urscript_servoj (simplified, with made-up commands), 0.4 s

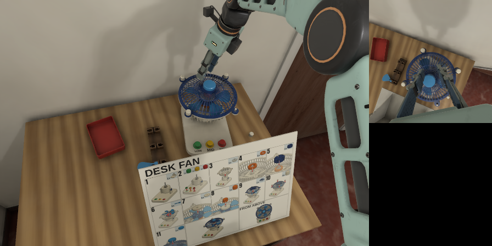R joints 5 53 4 64 9 54 -47, 716 13 234, 19 16 -97, 63 -77 -1, 40. Torso joints 443. Base. Camera 124 242 807, 56 -16 -81, -21 -98 4
servoj([0.0866, 0.9167, 0.0651, 1.1133, 0.1523, 0.9387, -0.8171])
rq_move(181)
set_torso([0.443])
set_base([0.000, 0.000, 0.0000])

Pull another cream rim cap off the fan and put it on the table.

servoj([-0.0125, 1.1090, 0.0516, 0.8121, 0.1348, 1.0236, -0.7138])
rq_move(182)
